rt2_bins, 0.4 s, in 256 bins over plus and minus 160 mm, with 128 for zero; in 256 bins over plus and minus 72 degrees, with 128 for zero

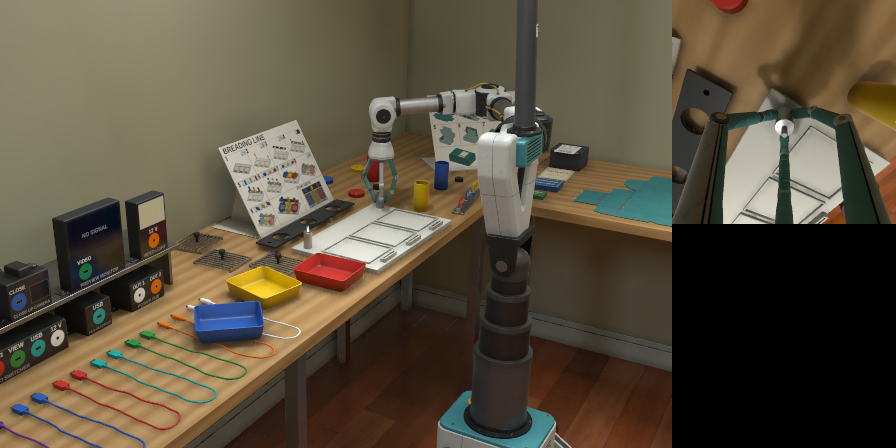R 553 -270 893, 0 0 -100, -100 -2 0, 19, tips 0 -16 198, 15 8 199, -13 8 198. Base. Camera -685 2014 1794, 49 -80 -35, -85 -53 0

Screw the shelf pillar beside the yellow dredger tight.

0 128 128 128 128 128 98 218 128 129 128 126 128 127 129 127 127 128 128 128
